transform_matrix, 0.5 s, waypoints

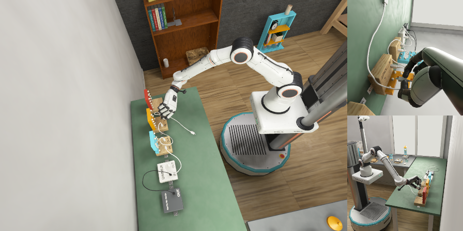R 828 52 881, 80 29 -53, -27 96 12, 0, tips 25 52 154, 29 79 157, 9 64 89, -15 61 80, -31 60 72. Base. Camera 600 609 1818, 12 -50 -86, -99 -2 -12
matrix: -0.541 -0.269 0.797 0.828 -0.049 0.956 0.289 0.052 -0.839 0.118 -0.531 0.881; gripper: 0.000; thumb: 0.025 0.052 0.154; index: 0.029 0.079 0.157; middle: 0.009 0.064 0.089; ring: -0.015 0.061 0.080; little: -0.031 0.060 0.072
base: 0.000 0.000 0.000

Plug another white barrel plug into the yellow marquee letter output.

matrix: -0.490 -0.302 0.818 0.835 -0.084 0.950 0.301 0.055 -0.868 0.079 -0.490 0.865; thumb: 0.027 0.061 0.150; index: 0.028 0.069 0.151; middle: 0.009 0.065 0.088; ring: -0.015 0.062 0.078; little: -0.031 0.060 0.071
